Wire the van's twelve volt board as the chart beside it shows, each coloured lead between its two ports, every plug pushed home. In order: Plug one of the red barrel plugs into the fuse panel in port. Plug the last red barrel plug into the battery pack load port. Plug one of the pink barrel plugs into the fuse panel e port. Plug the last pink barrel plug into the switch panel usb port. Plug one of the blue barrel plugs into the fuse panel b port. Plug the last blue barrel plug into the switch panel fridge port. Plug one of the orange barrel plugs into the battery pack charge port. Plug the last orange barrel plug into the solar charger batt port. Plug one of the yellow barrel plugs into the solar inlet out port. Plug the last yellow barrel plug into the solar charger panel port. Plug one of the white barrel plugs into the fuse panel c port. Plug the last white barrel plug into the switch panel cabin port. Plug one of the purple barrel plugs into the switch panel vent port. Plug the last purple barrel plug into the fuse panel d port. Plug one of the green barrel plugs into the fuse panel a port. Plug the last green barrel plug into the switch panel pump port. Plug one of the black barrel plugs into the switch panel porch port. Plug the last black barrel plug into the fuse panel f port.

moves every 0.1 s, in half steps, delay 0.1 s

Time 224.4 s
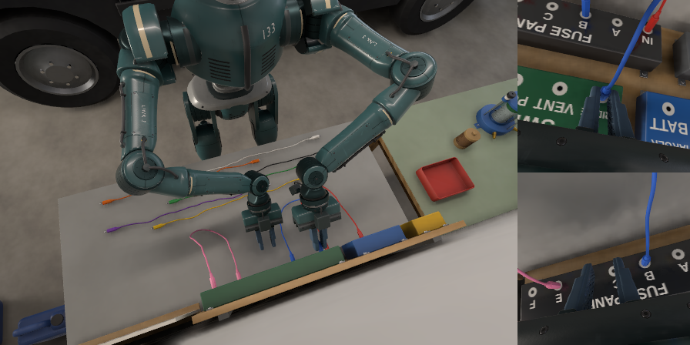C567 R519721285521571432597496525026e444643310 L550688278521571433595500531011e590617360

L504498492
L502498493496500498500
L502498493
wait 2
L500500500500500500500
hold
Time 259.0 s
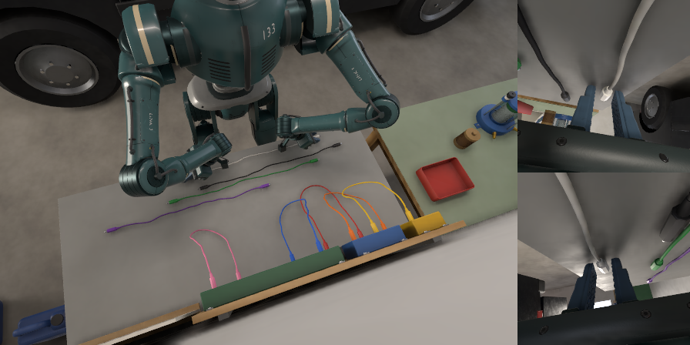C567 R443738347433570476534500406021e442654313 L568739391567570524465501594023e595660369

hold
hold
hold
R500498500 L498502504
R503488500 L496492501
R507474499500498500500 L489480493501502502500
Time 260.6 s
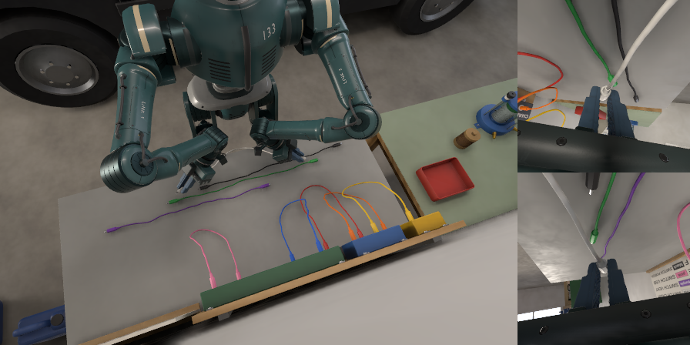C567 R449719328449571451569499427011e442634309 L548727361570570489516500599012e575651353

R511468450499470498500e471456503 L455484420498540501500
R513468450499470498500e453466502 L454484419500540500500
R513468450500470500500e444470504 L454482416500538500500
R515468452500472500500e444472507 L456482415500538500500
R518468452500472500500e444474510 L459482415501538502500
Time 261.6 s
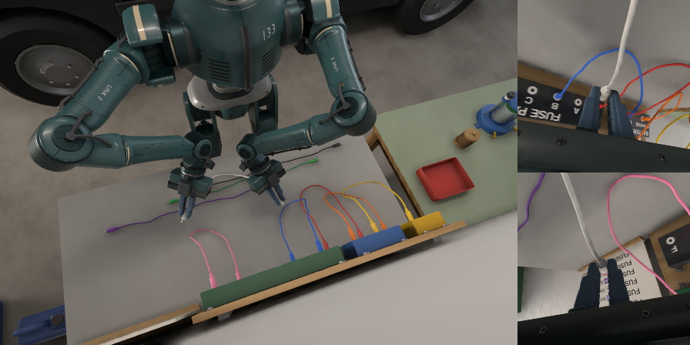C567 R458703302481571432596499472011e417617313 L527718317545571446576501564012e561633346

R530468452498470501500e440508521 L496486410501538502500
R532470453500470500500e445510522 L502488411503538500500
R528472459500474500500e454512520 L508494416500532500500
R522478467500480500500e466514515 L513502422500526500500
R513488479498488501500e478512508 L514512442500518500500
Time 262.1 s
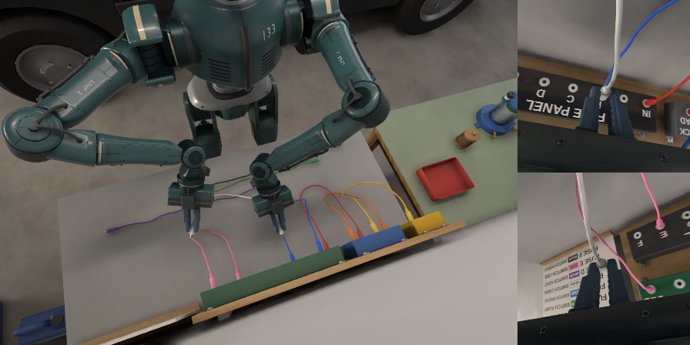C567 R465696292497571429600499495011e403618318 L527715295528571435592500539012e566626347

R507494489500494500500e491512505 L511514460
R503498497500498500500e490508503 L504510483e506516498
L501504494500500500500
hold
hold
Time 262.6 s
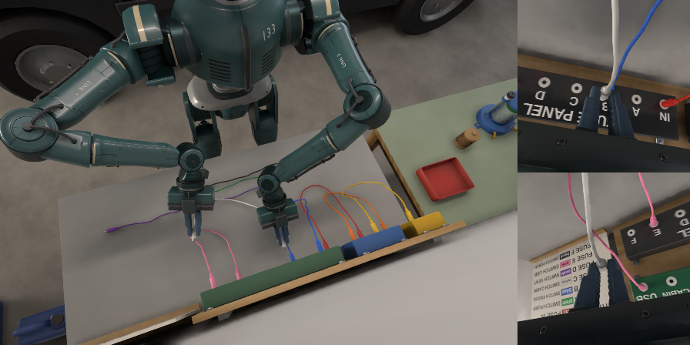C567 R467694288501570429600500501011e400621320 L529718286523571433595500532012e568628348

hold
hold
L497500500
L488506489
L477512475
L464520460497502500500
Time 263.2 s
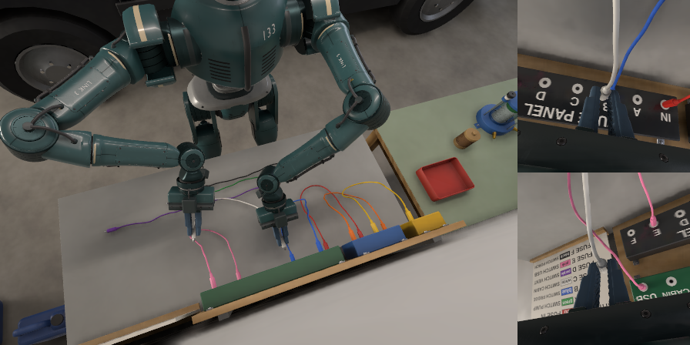C567 R467694289501570429600500501011e400621320 L528718285523571433595500532012e567629347

L461522452
L473516455e471540496
L491506464e493532501
L504502473e505522503
L508500478497500500500
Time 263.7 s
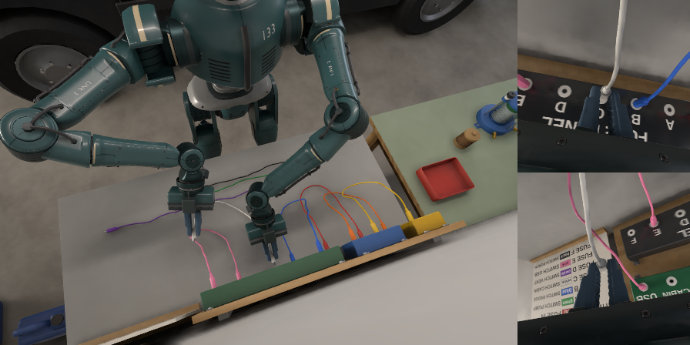C567 R467694289501570429600500501011e400621320 L521722276523570432595500531012e559637346

L511496473
L515492465497500500500
L516488463
hold
L503492487
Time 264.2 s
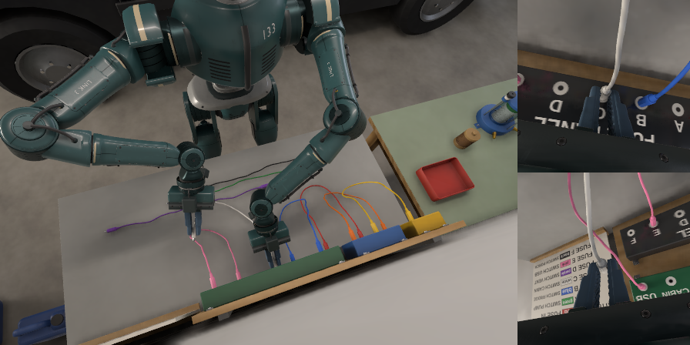C567 R467694289501570429600500501011e400621320 L524723270522571433595500532012e559640346

L498496494494502499500
hold
L496496495
hold
hold
L500500500500500500500
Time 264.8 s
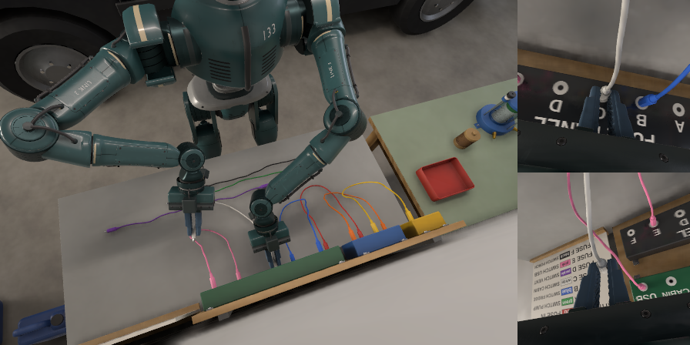C567 R467694289501570429600500501011e400621320 L524723270523570432595500532012e559640346

hold
hold
hold
L499500498500500500514
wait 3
L499496506
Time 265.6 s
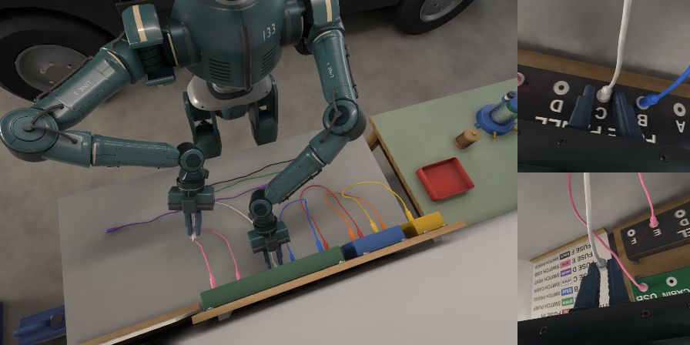C567 R467694289501570429600500501011e400621320 L523723270523570432595500532026e559640346

L495484512
R503496497500496500500 L489472527
R514486489500492500500 L485466551500494500500
R528470477500484500500 L482474569500488500500
R545452463500474500500 L481490578498480501500
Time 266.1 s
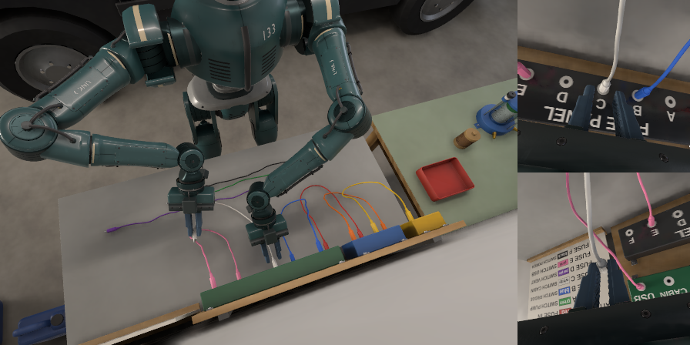C567 R468693288503571429600500504011e400620320 L521718276524570432594500533026e561635346

R554446453500466500500 L482502579500476503500
R558454447500468500500 L485508570501478502500
R550472451500476500500 L486508553501482502500
R534492459500486500500 L491506530501488502500
R518504472499492498500 L496502514
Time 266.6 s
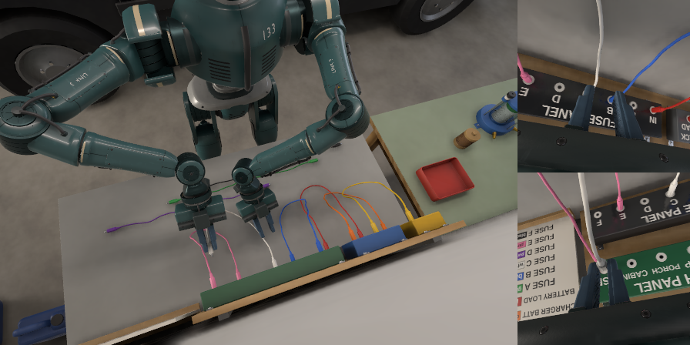C567 R480683277518571432597500526011e401614320 L517717293533570437588502548026e558635346

hold
hold
hold
hold
hold
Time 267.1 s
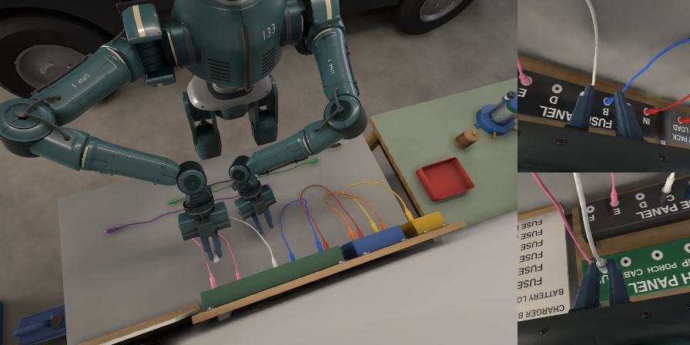C567 R483683272522570432595500531011e403614320 L516717296535571439586502551026e558636346

hold
hold
hold
hold
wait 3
R513506494
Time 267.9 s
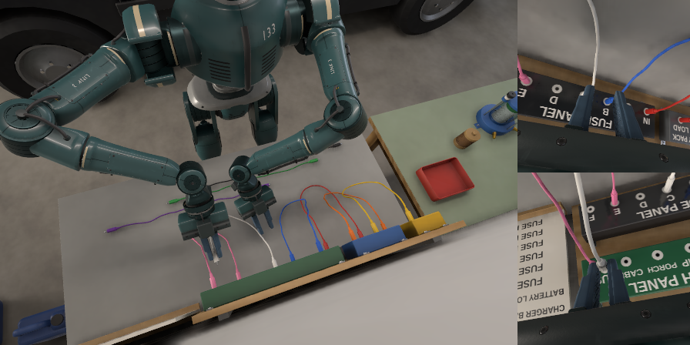C567 R483683272522570432595500531011e403614320 L516717296535571439586502551026e558636346

R531514487e537498482
R549524481
R552526475
R541518471
R523506471
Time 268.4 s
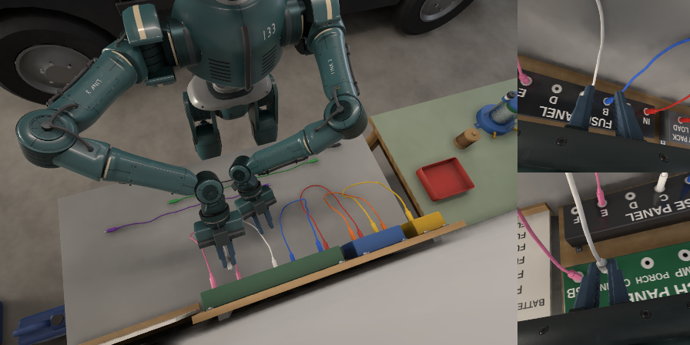C567 R493688268522570432595500531011e412615315 L516717296535571439586502551026e558636346

R511500475
R506500479
R507498474
R507494461497500500500
R506494464 L500502500
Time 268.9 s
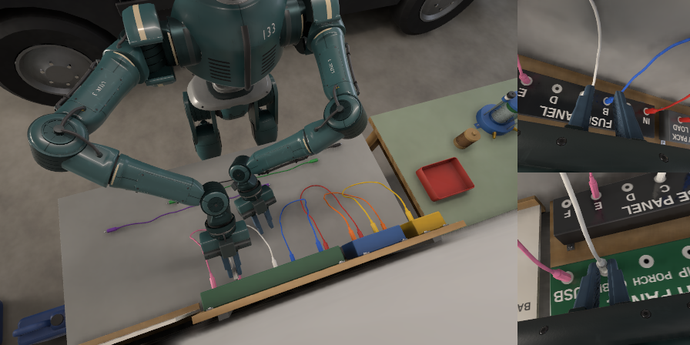C567 R495688262522571433595500531011e417616313 L516717296535571439586502551026e558636346

hold
R501496486
R501498494496502498500
hold
R501498494
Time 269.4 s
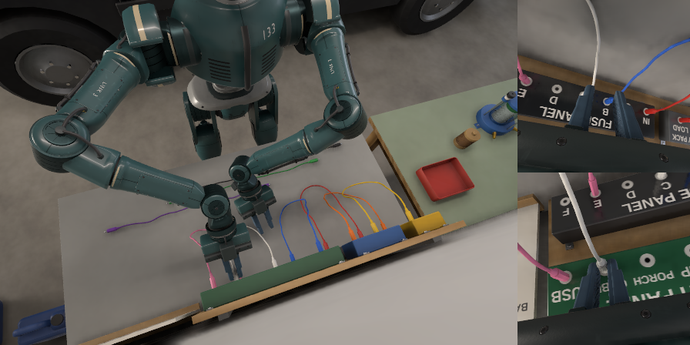C567 R496688261522571433595500531011e418616313 L516717296535571439586502551026e558636346

hold
hold
hold
R500500500500500500500
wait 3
R500500500500500500514
hold
hold
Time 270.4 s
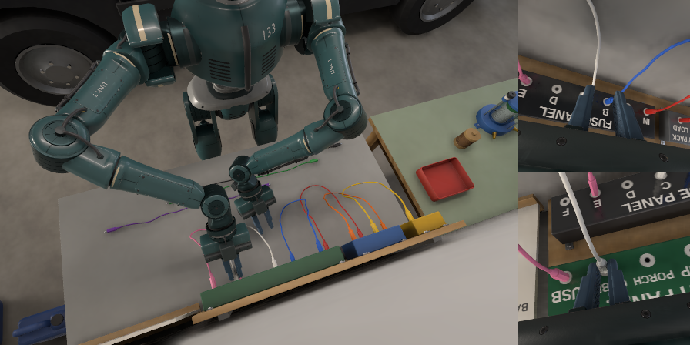C567 R496688261522571433595500531011e417617313 L516718296535571439586502551026e558636346

hold
R500496503
R496484511498500501500
R485474523497502500500 L501500502500498500500
R467468535499508498500 L503500510500492500500
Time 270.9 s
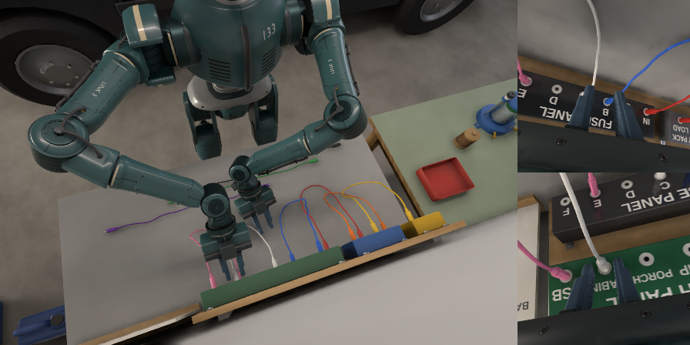C567 R496687262522571433595500531025e417616314 L516718296535571439586502551026e558636346

R446472539500516500500 L505502522500486500500
R424488531501526502500 L508504532499478498500
R408506524501536502500 L509506539499470498500
R402518516500540500500 L510506544500468500500
R401522514500540500500e460510517 L510506544498466501500
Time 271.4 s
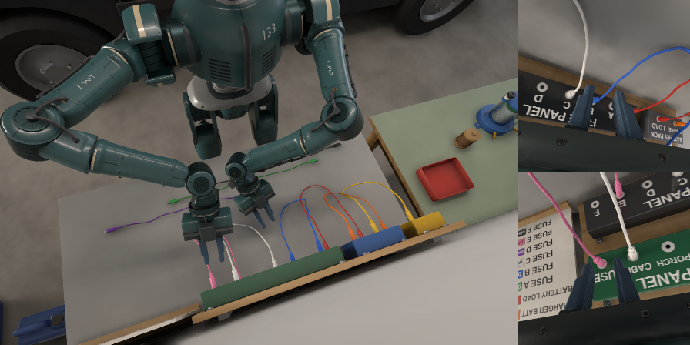C567 R480682270510571430599500514025e406614318 L518718302544571445577502564026e556638345

R405524513500540500500 L511504542499466498500
R408526514500540500500 L511506542500466500500
R411530514500540500500 L511506542500466500500
R413532514500542500500e467532514 L514508543500466500500
R419534515500540500500e472534513 L517508543500466500500
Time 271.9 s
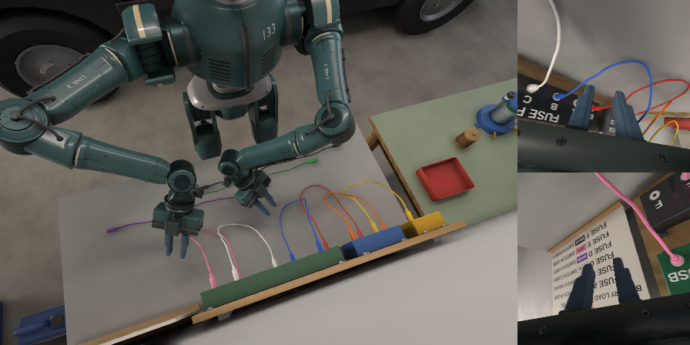C567 R455689274485570431597499478025e396618322 L521720314559571461554502584026e554643346

R420538516501540502500e476530512 L520510540502466499500
R423538519501540502500 L520510540502466499500
R424540524500540500500 L519510542500466500500
R426542530500540500500 L515508540500466500500e500510503
R425544535501540502500 L508506538502464499500e489498499
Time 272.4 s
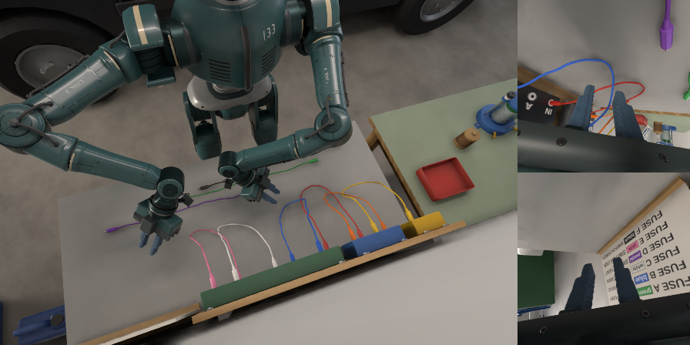C567 R434698279461571441583499444025e390626326 L526722325568571481525501597026e555649347

R425544538501540502500 L495504535502464499500e479494497
R426544542500540500500 L481500531500466500500e471498496
R428542548500540500500 L466494525500466500500
R429544553502540499500 L455492521500466500500
R429544553502538499500 L444492517500468500500
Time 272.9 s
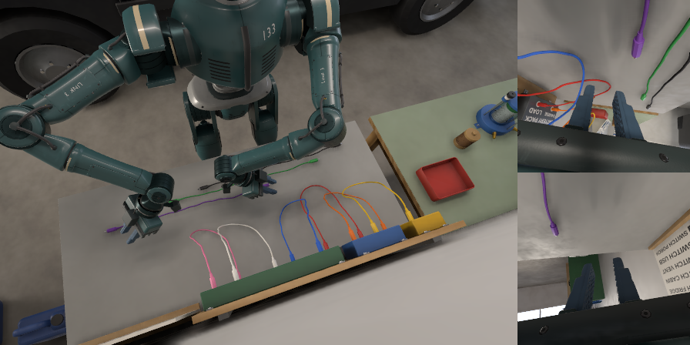C567 R415710290442571459558499418025e385631330 L523723334570571504494501600026e550649347

R431548549500536500500e475526526 L445498514500470500500e449506503
R438556538501528502500e482528520 L457516514500476500500e454504504
R451558525501520502500 L478530511500484500500
R469550510500510500500 L495536507
R486534501 L505530503
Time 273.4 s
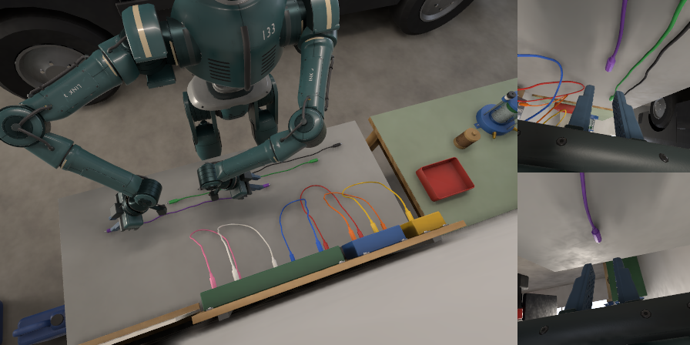C567 R398723301433571477532500405025e380638335 L512725338568571521470500595026e539653348

R494518499 L507518502498500501500
hold
R500500500
hold
R499504498 L503504500
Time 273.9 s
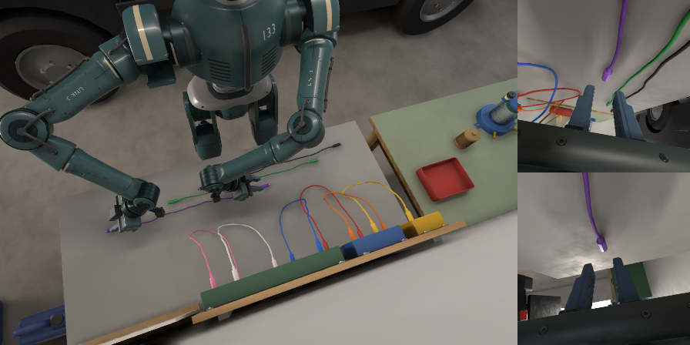C567 R396728301433571478531500405025e381639335 L513729338567571522469500595026e539655349

R493514495 L509514505
R488528495e500516503 L516526510500498500500
R481540492e503520500 L523538512
R479542494e506520498 L523542509
R485532494 L516534507
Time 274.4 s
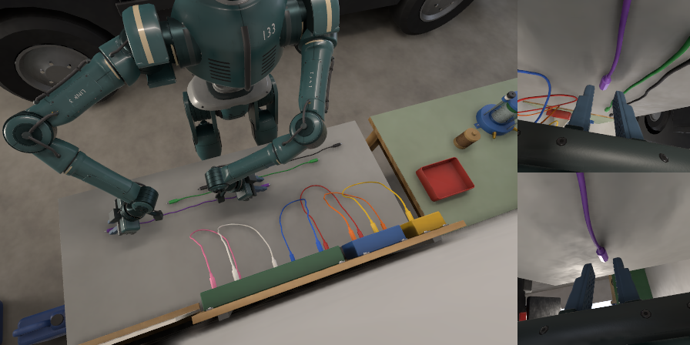C567 R394733300433571478531500405025e381642335 L516734340567571522468500595026e541657349

R492518496 L508520504
R496508498
L503504500
hold
hold
R500500500500500500475 L503504500500500500474
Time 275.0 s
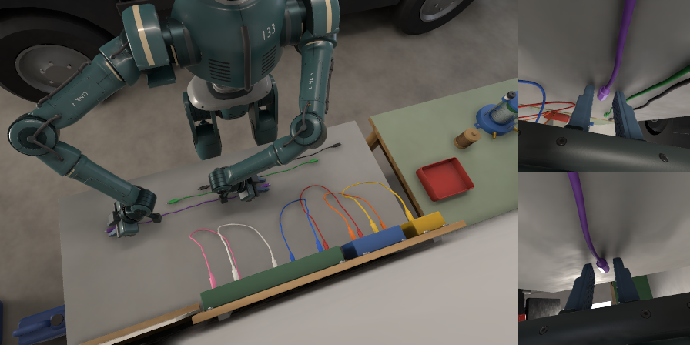C567 R391738299433571478531500405025e382644334 L518739341567571522468500595026e542660350

hold
hold
hold
hold
hold
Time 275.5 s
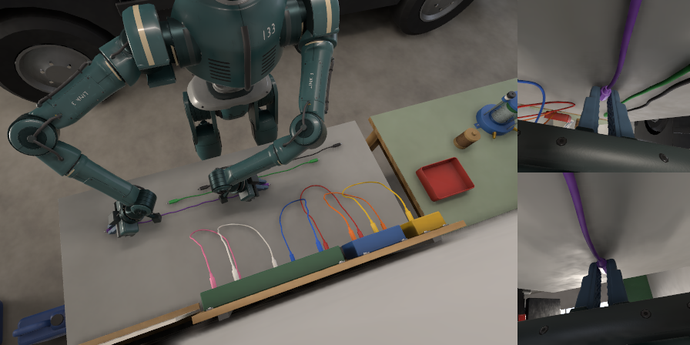C567 R391738299433571478531500405010e382644334 L518739341567571522468500595012e542660350

R503496500 L502500499
R507484499500498500500 L500488497
R516470497500494500500 L502470493500504500500
R530458496500488500500 L513452487500512500500
R542452491500480500500 L526446481502518499500
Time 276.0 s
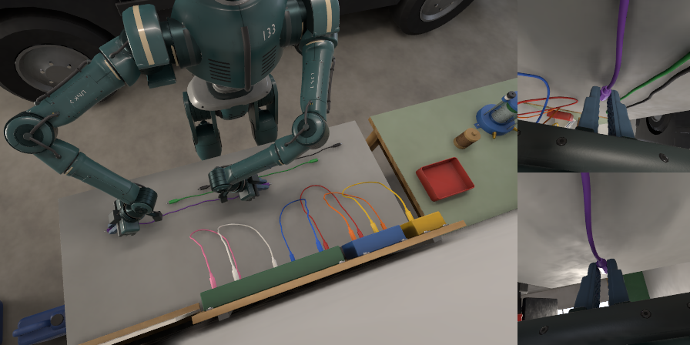C567 R394734299434571476534500406011e381643335 L518734340567571521470500596012e543658349

R553456485500472500500 L538448474502524499500
R561462483500464500500 L546450470500530500500
R567466484498462501500 L547452469500532500500
R571470488498462501500 L541456469502532499500
R576472492500462500500 L535458466502532499500
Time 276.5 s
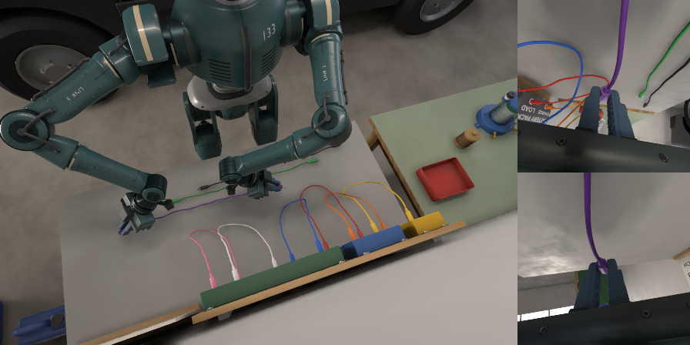C567 R409723295443571458559500419011e381640334 L529721333570571503495501600012e553645346

R580474496500462500500e524490475 L527458467500532500500
R584476498500462500500e528490472 L522458467500532500500
R585478500500464500500e531496472 L519462466500530500500
R588480503500462500500 L515462465500530500500
R589478504500462500500 L512462464500532500500
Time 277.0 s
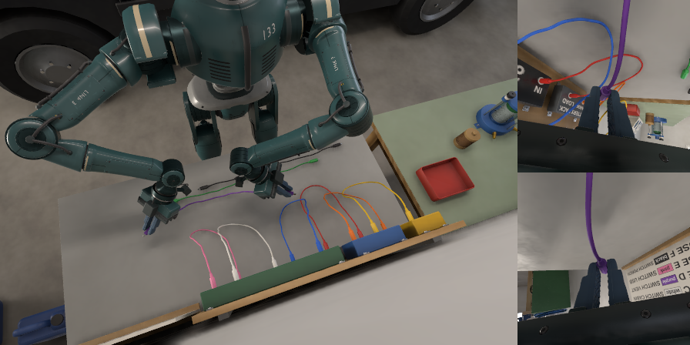C567 R428717295459571443581500441011e387638328 L535711324569571484521501598012e560632346

R588478506500462500500 L513462466500532500500
R589478504500462500500 L513464466500532500500
R588480503500462500500 L513464466500532500500
R586480504500464500500 L513464466500532500500
R585478505500464500500 L515464465500530500500
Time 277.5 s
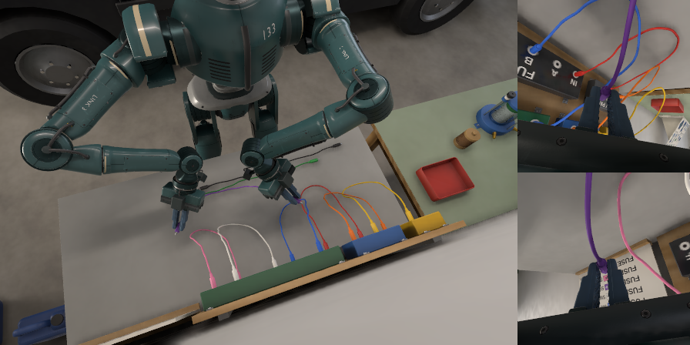C567 R454711296483571431597500476011e397638321 L538700314560571463552501586012e566621348

R586476504502462499500 L515464465500530500500
R586476504502462499500e539482481 L513464466500532500500
R588476506500462500500e542476479 L513464466501534502500
R589478507500462500500 L513464466501532502500
R585482503499464498500 L510466468501530502500
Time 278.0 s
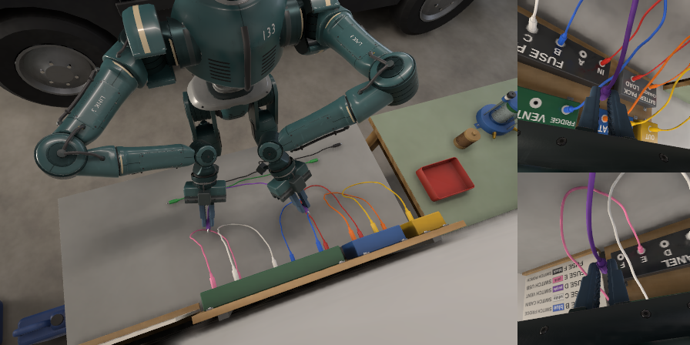C567 R477705297507571430600500510011e408634315 L542691305546571447574501567012e576611353

R578494491499468498500 L508472472500526500500
R567510474500476500500 L506480479498520501500
R550532451502486499500 L503488487498512501500
R538548435502494499500 L501494494
R527556429 L500498497500502500500
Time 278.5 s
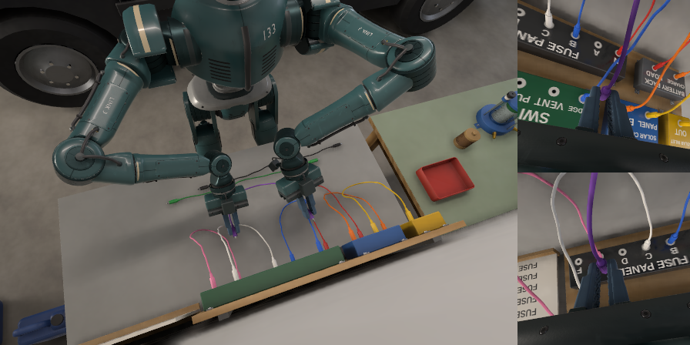C567 R494708290521571433595500530011e417633312 L544685299536571439585502552012e583606358

R522552435
R515538452
R509524470
R501510486
hold
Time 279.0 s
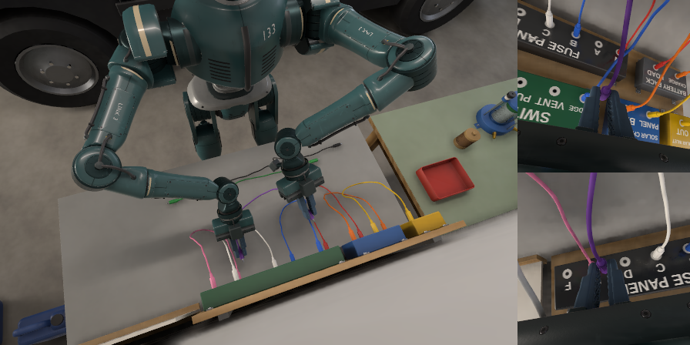C567 R499718278522571433595500531011e423638311 L544685299535571439586502552012e583606359

hold
hold
hold
R515508496
R531516490501500502500
R546522483504500502500
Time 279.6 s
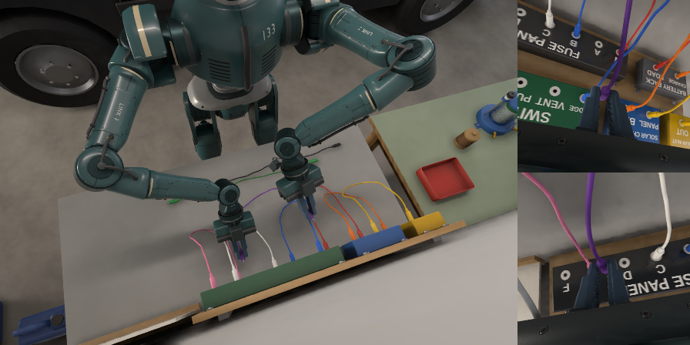C567 R501719277522571433595500531011e424639311 L544685299535571439586502552012e583606359

R549524478
R538518474503498500500
R523506471
R511500475
R508498481
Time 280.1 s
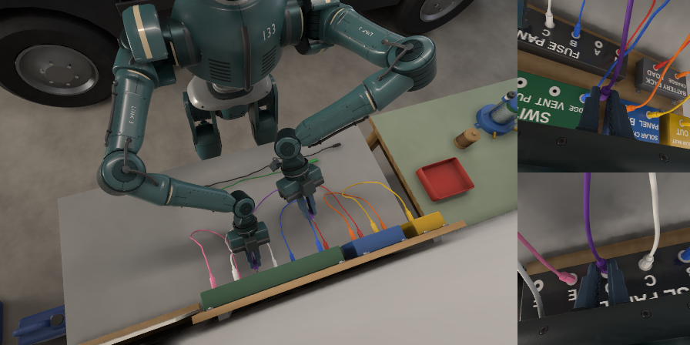C567 R510723270522573435595500531011e434642310 L544685299535571439586502552012e583606359

R506496472
R508492462497500500500
R506490466e514492499
R504492473
R501496489
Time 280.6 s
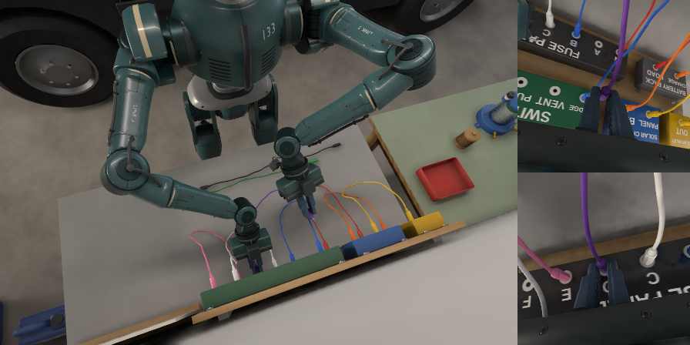C567 R511723267522574436595500532011e437641310 L544685299535571439586502552012e583606359

R500498497496502498500
R500500497
hold
hold
R500500500500500500500
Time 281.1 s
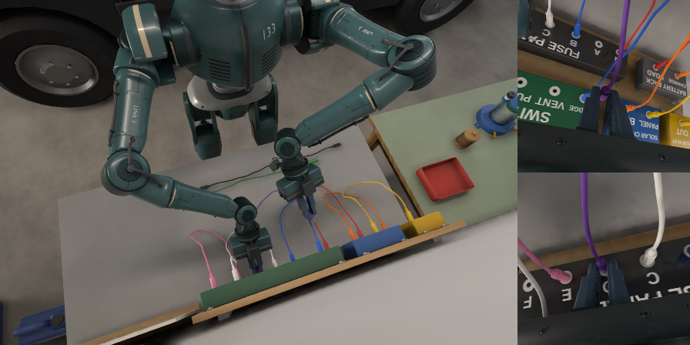C567 R511723267522573435595500531011e437642310 L544685299535571439586502552012e583606358

hold
hold
hold
R500500500500500500515
hold
hold
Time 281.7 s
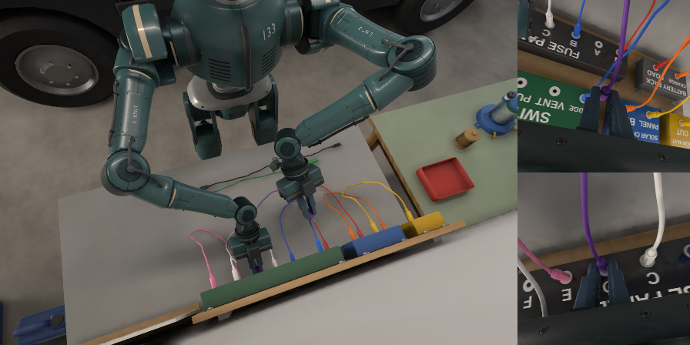C567 R511723267522573435595500531011e437642310 L544685299535571439586502552012e583606358

hold
R498496504
R496486511
R492470525
R486450543
